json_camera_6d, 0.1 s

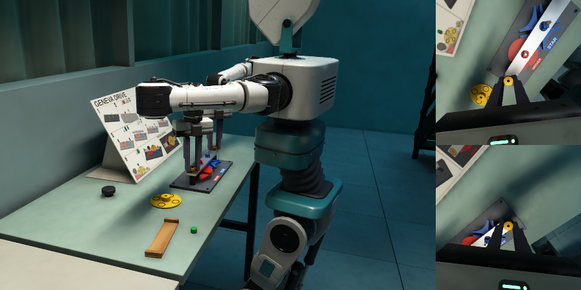R -15 5 1473, -3 95 31, 90 -11 42, 25. L -87 75 1251, -3 95 31, 92 -10 39, 25. Base. Camera 541, 3 -95 -31
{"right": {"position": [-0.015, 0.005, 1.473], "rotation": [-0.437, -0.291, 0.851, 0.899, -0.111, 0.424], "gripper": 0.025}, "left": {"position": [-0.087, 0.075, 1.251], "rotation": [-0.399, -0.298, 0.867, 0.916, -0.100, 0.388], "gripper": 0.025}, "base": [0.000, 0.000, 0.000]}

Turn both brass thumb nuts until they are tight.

{"right": {"position": [-0.016, 0.005, 1.472], "rotation": [0.054, -0.314, 0.948, 0.998, 0.040, -0.044], "gripper": 0.000}, "left": {"position": [-0.087, 0.075, 1.251], "rotation": [0.078, -0.309, 0.948, 0.997, 0.051, -0.065], "gripper": 0.000}, "base": [0.000, 0.000, 0.000]}
